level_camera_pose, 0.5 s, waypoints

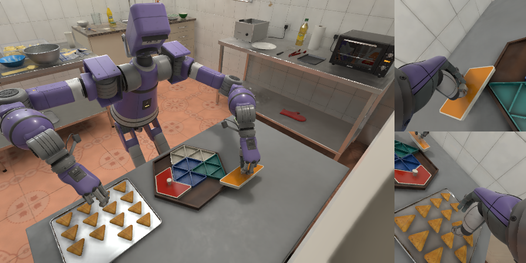R -319 596 404, 0 100 0, 87 0 -49, 49, tips 15 15 124, 24 80 125, 7 79 125, -10 40 66. L 199 638 568, 0 100 0, -21 0 98, 12, tips 15 -30 124, 24 -56 126, 7 -56 125, -10 -43 56. Base. Camera 1602, 1 62 79, 100 -2 0
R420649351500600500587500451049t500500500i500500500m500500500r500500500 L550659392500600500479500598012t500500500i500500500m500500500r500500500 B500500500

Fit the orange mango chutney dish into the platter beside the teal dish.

R420649351500600500587500451050 L521659382500600500479500598000t502488497i498507498m500504498r500501500
